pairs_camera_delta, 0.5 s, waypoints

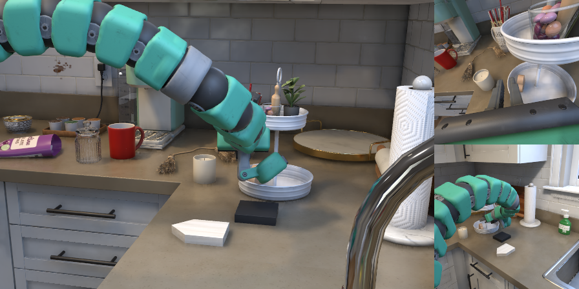R 59 9 1163, 2 20 98, 100 2 -3, 12. Camera 424, 1 -97 -26

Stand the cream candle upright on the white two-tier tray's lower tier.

position x=-85 y=+5 z=+37 rotation rx=-0.6 ry=-7.1 rz=-1.7 grip=+76
